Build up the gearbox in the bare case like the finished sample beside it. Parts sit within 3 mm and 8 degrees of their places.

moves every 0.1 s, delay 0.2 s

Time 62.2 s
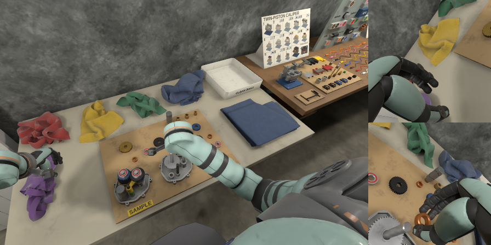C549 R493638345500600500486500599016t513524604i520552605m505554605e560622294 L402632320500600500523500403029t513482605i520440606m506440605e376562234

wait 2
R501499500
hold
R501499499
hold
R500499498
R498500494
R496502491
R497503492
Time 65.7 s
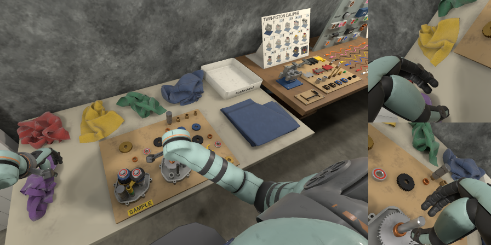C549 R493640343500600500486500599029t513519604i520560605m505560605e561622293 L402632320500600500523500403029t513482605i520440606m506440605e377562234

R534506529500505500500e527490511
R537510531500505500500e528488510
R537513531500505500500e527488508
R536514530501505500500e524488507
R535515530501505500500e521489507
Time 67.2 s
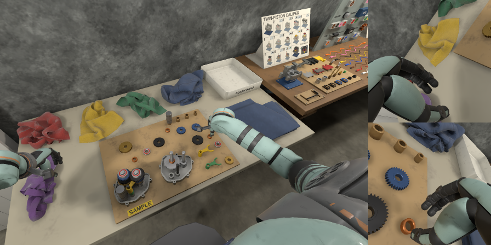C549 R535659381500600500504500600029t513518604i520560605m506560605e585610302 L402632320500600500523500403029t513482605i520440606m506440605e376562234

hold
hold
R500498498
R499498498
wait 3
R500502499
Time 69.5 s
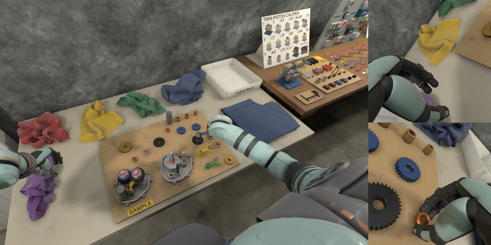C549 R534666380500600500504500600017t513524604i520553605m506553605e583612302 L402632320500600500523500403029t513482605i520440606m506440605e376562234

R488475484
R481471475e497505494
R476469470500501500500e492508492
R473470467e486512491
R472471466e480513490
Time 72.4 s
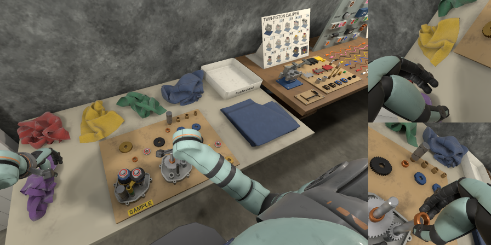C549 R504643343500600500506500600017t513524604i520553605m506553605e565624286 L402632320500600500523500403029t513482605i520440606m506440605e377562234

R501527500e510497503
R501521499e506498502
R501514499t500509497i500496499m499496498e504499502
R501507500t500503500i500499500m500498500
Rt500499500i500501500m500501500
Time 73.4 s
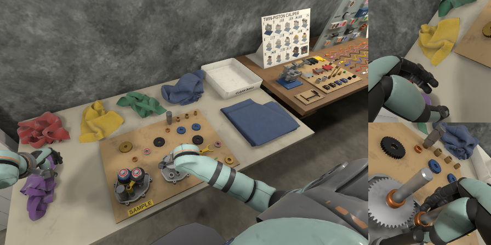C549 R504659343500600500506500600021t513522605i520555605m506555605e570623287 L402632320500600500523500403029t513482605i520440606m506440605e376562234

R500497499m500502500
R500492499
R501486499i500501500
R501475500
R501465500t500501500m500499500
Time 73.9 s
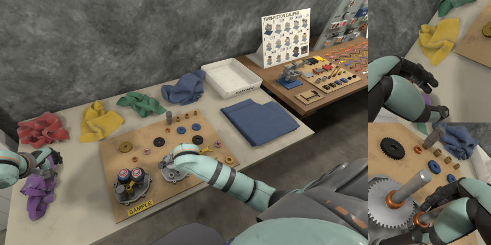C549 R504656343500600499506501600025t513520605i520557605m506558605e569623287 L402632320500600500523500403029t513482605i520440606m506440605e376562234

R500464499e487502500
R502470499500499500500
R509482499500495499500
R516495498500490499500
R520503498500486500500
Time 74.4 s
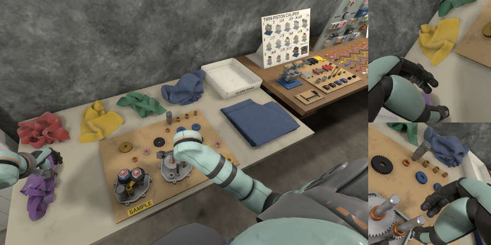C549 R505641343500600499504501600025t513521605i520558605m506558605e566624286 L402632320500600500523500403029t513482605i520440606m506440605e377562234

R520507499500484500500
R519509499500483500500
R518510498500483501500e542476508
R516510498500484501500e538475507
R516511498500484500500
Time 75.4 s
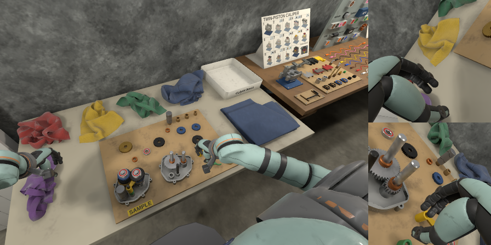C549 R524652342501600500447500585024t513521605i520558605m506558605e605601291 L402632320500600500523500403029t513482605i520440606m506440605e376562234

R506511498500496500500
R502505499
R501501499
R500500499
hold
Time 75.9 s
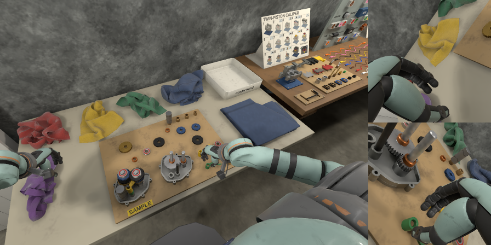C549 R529659341501600500437500578024t513521605i520558605m506558605e608598291 L402632320500600500523500403029t513482605i520440606m506440605e376562234

hold
hold
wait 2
R499498499500499500500
hold
hold
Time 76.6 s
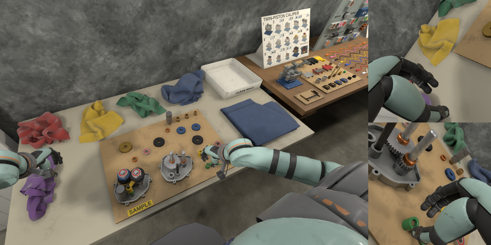C549 R529659341501600500437500577024t513521605i520558605m506558605e608598291 L402632320500600500523500403029t513482605i520440606m506440605e376562234

R499502498
R498507498t500503500i500498500m500497500
R499511498t500505500i500496500m500495500
R500514499t500505500i500496500m500495500
R500513499t500504500i500495500m500495500
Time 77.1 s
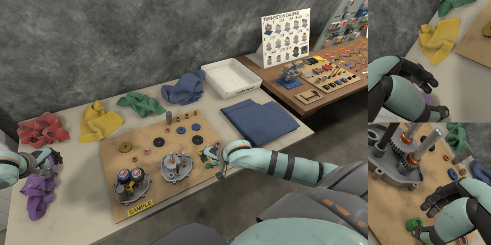C549 R528662341501600500436500577020t513523605i520557605m506555605e606599290 L402632320500600500523500403029t513482605i520440606m506440605e376562234

R500508499t500501500i500495500m500495500
R500503499t500499500i500495500m500499500
Ri500495500
Ri500495500
R500499499t500504499i499499500m500498499
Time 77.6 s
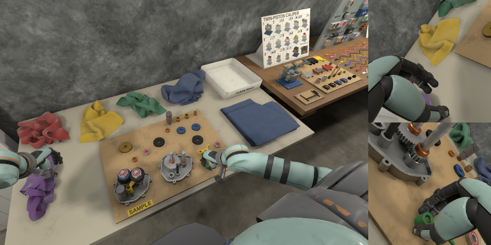C549 R528667341501600500437500577014t513524605i521550605m506551606e605602289 L402632320500600500523500403029t513482605i520440606m506440605e376562234

Rt501509498i499499499m499496499
Rt501508498
Rt501508498i499498499
Rt500508498i499496499m500496498
R500498499t500508498m500495498
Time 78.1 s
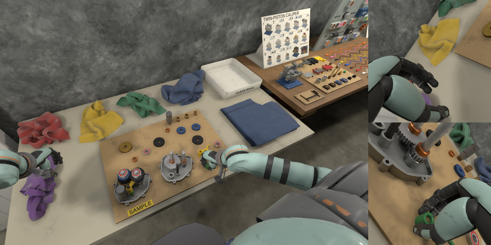C549 R528667341501600500437500577012t513526604i520550605m505551606e605602289 L402632320500600500523500403029t513482605i520440606m506440605e376562234

R500492499
R499485499500499500500
R494478497500494500500
R488473496500488500500
R486475495500484500500
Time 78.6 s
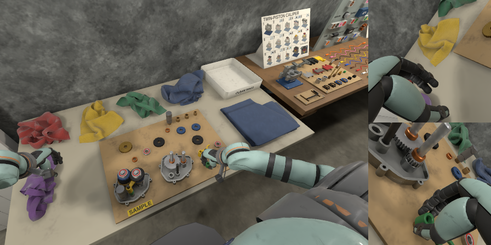C549 R527661341500600500433500575011t513526604i520549605m505550605e606599291 L402632320500600500523500403029t513482605i520440606m506440605e376562234

R487479495500483500500t500510497
R488483496499483500500t500511497i499496498m500494497
R488485496499483500500t500512496i499495498
R489487496500483501500
R490488496500483501500
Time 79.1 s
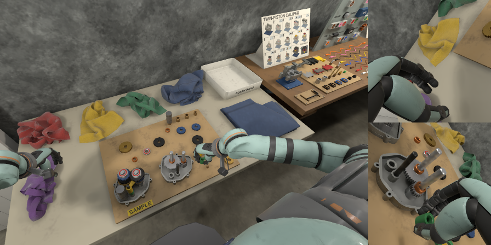C549 R520651338501600500414501550011t512526604i520549605m505550605e607588304 L402632320500600500523500403029t513482605i520440606m506440605e376562234

R490488496500483500500
R490489496500482500500
R490490496500482500500
R490490496500483500500
R489490496499483500500t501509498i499496499
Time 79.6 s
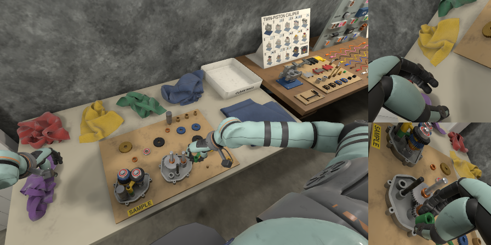C549 R514645337501600501402500518011t512527604i520549605m505551605e604580314 L402632320500600500523500403029t513482605i520440606m506440605e376562234

R490491496499483500500t501508498i500497499m500495498
R490491496500482500500
R490491496500482500500
R490492495500483500500t500508498
R489492495500483500500
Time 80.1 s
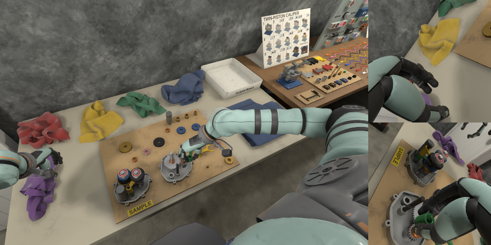C549 R508641335500600500401500485011t513526604i520549605m505551605e598577321 L402632320500600500523500403029t513482605i520440606m506440605e376562234

R489492496500483500500
R489493496500483500500
R489494496500483500500
R487495495500483500500
R486497495500483500500
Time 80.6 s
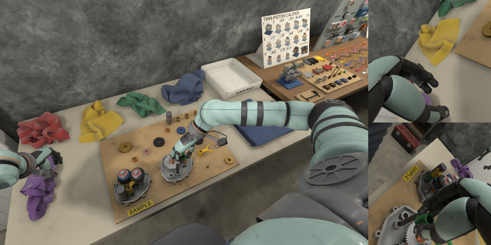C549 R502638333500600500412500453011t512526604i520548605m505551605e589579327 L402632320500600500523500403029t513482605i520440606m506440605e376562234

R486501495500484500500
R490505496500489500500
R495507497500495500500
R499506498501498500500
R500502499
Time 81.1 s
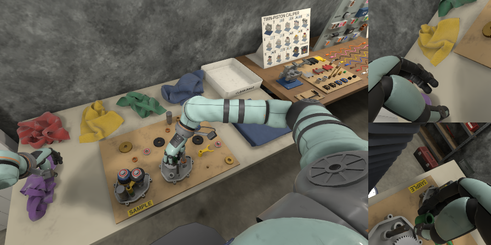C549 R496640331500600500426500433011t512526604i520548605m505551605e580582330 L402632320500600500523500403029t513482605i520440606m506440605e377562234

hold
R500499499500500500500
hold
hold
R504500500500499500500
R508502500
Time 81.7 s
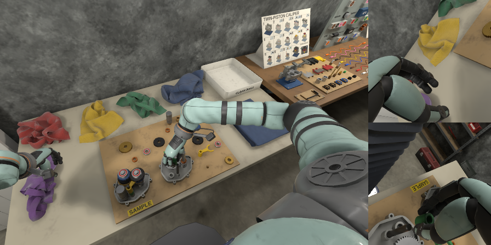C549 R496641331500600500426500433011t512526604i520548605m505551605e579583330 L402632320500600500523500403029t513482605i520440606m506440605e376562234

R507503500500499500500
R504504499
R501506499
R500508499
R500508499
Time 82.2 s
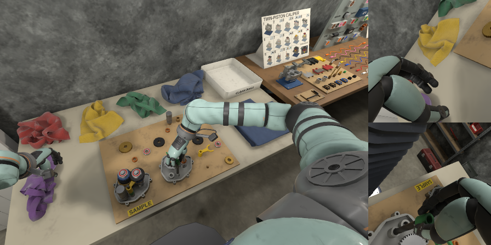C549 R498644331500600500427500431011t512526604i520548605m505551605e580584329 L402632320500600500523500403029t513482605i520440606m506440605e376562234

R501509499
R501515499
R501521498
R501520499
R500515499t501510497i499497499m500494497
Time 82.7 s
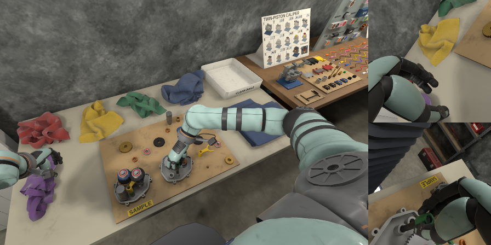C549 R498651331500600500427500431011t512526604i520548605m505551605e579589327 L402632320500600500523500403029t513482605i520440606m506440605e376562234

R500507499t501508498
R500501499
Rm499495498
hold
hold
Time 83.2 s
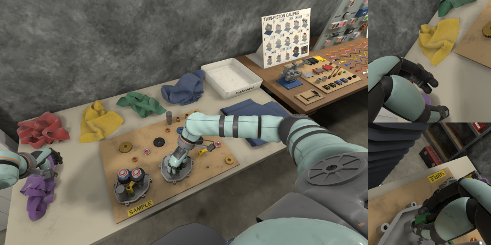C549 R498657331500600500427500431011t513526604i520549605m506550605e578591326 L402632320500600500523500403029t513482605i520440606m506440605e376562234

R500499499500499500500
R500499499500498500500
R501500499
R501501499
R500502499
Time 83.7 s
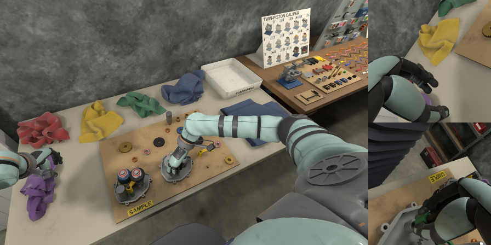C549 R498657331500600500428500430011t513526604i520549605m505550605e578591326 L402632320500600500523500403029t513482605i520440606m506440605e376562234

R500503499
R501504499
R501503499t500506498i499498499m500496498
R500501499t500502500i500499500m500499500
R500500499t500499500i500501500m500501500
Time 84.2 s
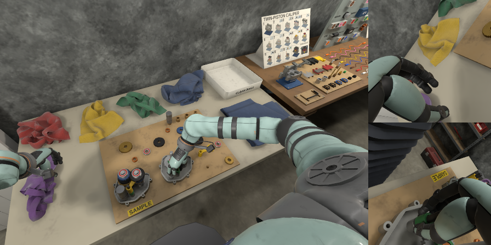C549 R498660331500600500428500430011t513526604i520549605m505550605e577593325 L402632320500600500523500403029t513482605i520440606m506440605e376562234

Rt500499500i500501500
Rt500498500i500502500m500502500
Rt500498500i500503500m500503500
Rt500497500i500504500m500504500
Rt500498500i500505500
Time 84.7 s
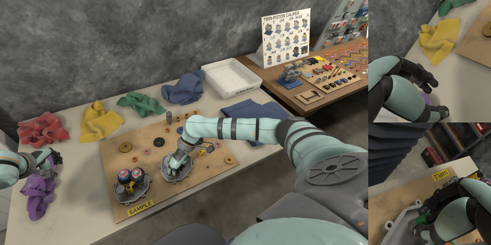C549 R498660331500600500428500430016t513523605i520550605m505552605e577593325 L402632320500600500523500403029t513482605i520440606m506440605e376562234

Rt500499500m500503500
hold
Rt500501500
Ri500501500
hold
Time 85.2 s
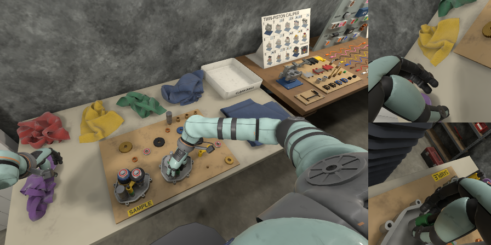C549 R498660331500600500428500430022t512522605i520556605m505557605e577593325 L402632320500600500523500403029t513482605i520440606m506440605e376562234

hold
R500492499
R501485499
R501474499
R500465499t500497500i500503500m500502500
R502466500t500492500i500508500m500508500
R505472501500501500500t500491500i500509500m500509500
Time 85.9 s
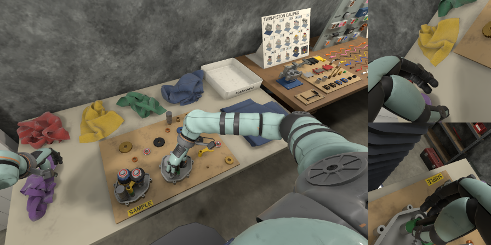C549 R498650331500600500428501430023t512522605i520557605m505557605e579587328 L402632320500600500523500403029t513482605i520440606m506440605e376562234

R515483504500505500500
R527492508499510500500
R534499510499514500500
R537503510500516500500
R535504510500516500500
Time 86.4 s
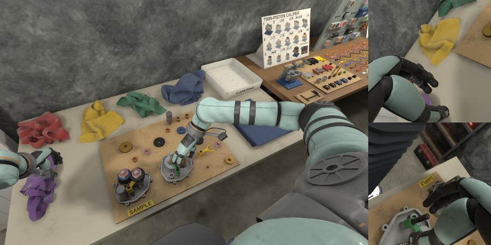C549 R509642335501600500419500441040t512513605i520566605m505566605e591579325 L402632320500600500523500403029t513482605i520440606m506440605e377562234

R533505510500516500500
R531505509501517500500
R531506509501517500500
R531507509500517500500
R532509509500517500500
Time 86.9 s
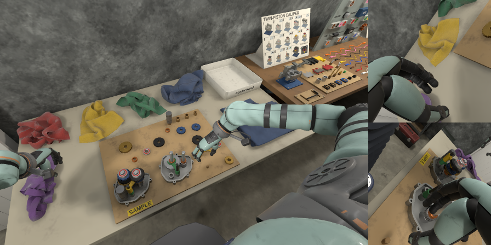C549 R527646341500600500405500470041t512513605i520566605m505566605e605572316 L402632320500600500523500403029t513482605i520440606m506440605e376562234

R534511509500516500500
R535512510500516500500
R534516510500515499500
R531518509501512499500
R520515505501507500500
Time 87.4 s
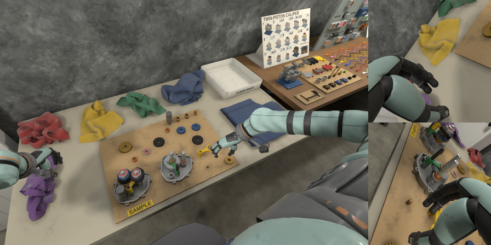C549 R546653347500600499400500501041t512513605i520566605m505566605e613569308 L402632320500600500523500403029t513482605i520440606m506440605e376562234

R509510501500503500500
R503505500
R501501500
hold
hold
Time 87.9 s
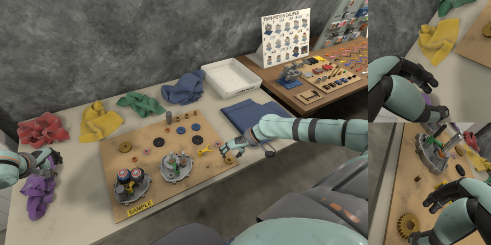C549 R552659349500600500400500508041t512513605i520566605m505566605e614573305 L402632320500600500523500403029t513482605i520440606m506440605e376562234

R500503498
R499507498t500504500i500497500m500497500
R499512498t500506500i500495500m500495500
R500515499t500506500
R500513499t500505500i500495500m500495500
R499508498t500505500i500496500m500495500
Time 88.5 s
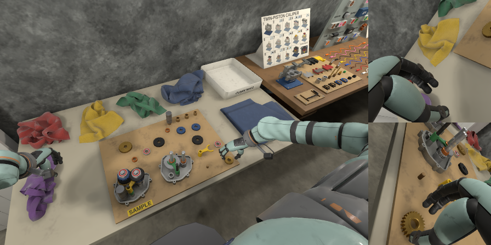C549 R552664349500600500400500508033t512517605i520563605m505563605e612578304 L402632320500600500523500403029t513482605i520440606m506440605e376562234

R500504498t500501500i500501500m501500500
R500501499t501506499i499499500m500498499
Rt501511497i499497499m500496498
Rt502513497i499494499m500494498
hold
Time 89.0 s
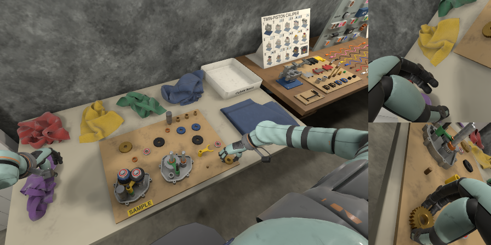C549 R552667349500600500400500508030t512519605i520561605m505561605e611580305 L402632320500600500523500403029t513482605i520440606m506440605e376562234

Rt501513497i500494499m500494499
R500499498
R500494498
R498488499500501500500
R490481499500504500500e502483508
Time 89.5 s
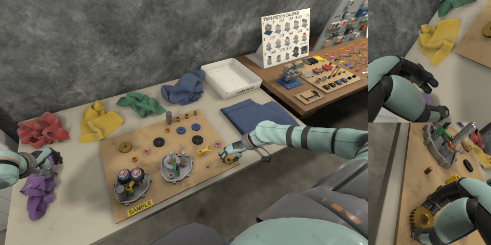C549 R552667349500600500400500508028t513520604i520560605m505561605e612579304 L402632320500600500523500403029t513482605i520440606m506440605e376562234

R481476499500507500500
R473474499500511500500
R468474498500515500500
R467476498500516500500
R468479498500516501500
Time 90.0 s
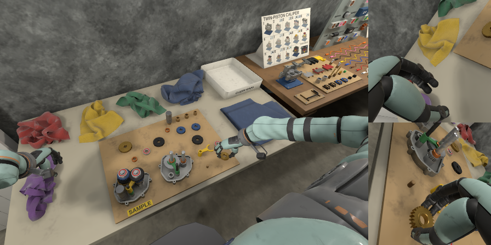C549 R542656348501600500402501522028t513520604i521560605m505561605e611567311 L402632320500600500523500403029t513482605i520440606m506440605e376562234

R471481498500517501500
R473482499500518500500
R473483500500517500500
R472484499500517500500
R470484499500517500500
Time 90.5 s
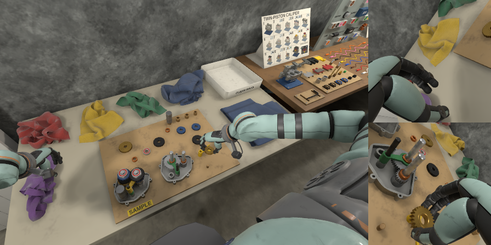C549 R526646348501600499414501551028t513520604i521560605m505561605e608575312 L402632320500600500523500403029t513482605i520440606m506440605e376562234

R469484499501517501500
R468485499501516501500
R469487499500515500500
R477493498500510500500
R487499498500505500500
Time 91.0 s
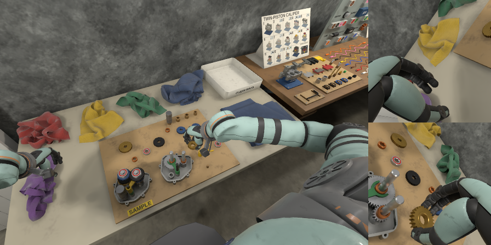C549 R509638348500600500434500576028t513520604i521560605m505561605e595590316 L402632320500600500523500403029t513482605i520440606m506440605e376562234

R494501499
R498500499501501500500
hold
R501499499500500500500
hold
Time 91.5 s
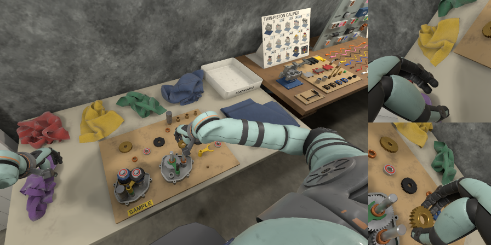C549 R503638348500600500441500581028t513520604i521560605m505561605e591594316 L402632320500600500523500403029t513482605i520440606m506440605e376562234

hold
R501499494
R501500488
R501501487
R502501489
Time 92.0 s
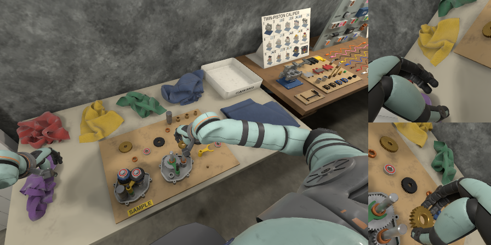C549 R503638346500600500441500581028t513520604i521560605m505561605e591594315 L402632320500600500523500403029t513482605i520440606m506440605e376562234

R502502493
R500503496
R500505497
R501508499
R501514499
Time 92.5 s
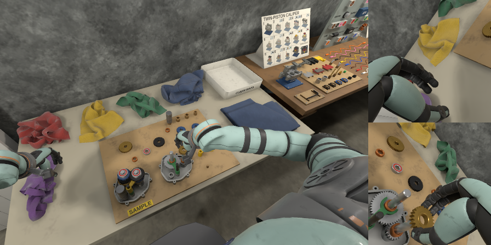C549 R504640343500600500441500580028t513520604i521560605m505561605e592596313 L402632320500600500523500403029t513482605i520440606m506440605e376562234

R501519499
R500522499
R500522499
R500518498
R501512498t501509498i499496499m500495498
